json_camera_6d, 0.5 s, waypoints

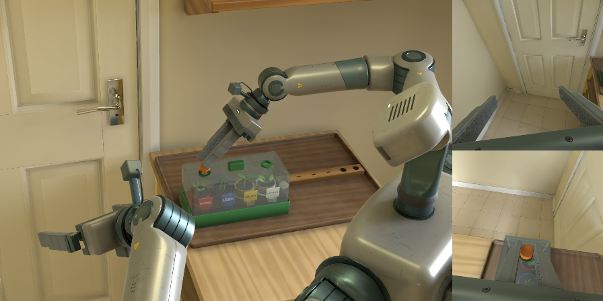R -53 24 1890, -66 72 21, -30 -51 80, 26. L -237 124 1246, -58 7 81, 77 -27 58, 128. Base. Camera 1248, 5 -83 -56
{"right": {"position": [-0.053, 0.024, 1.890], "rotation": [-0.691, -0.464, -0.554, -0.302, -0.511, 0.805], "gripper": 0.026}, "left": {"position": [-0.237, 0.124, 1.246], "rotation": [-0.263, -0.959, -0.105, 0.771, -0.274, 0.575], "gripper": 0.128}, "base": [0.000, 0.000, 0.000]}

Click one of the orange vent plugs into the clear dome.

{"right": {"position": [-0.053, 0.042, 1.903], "rotation": [-0.691, -0.464, -0.554, -0.302, -0.512, 0.804], "gripper": 0.000}, "left": {"position": [-0.237, 0.124, 1.246], "rotation": [-0.262, -0.959, -0.105, 0.770, -0.274, 0.576], "gripper": 0.128}, "base": [0.000, 0.000, 0.000]}
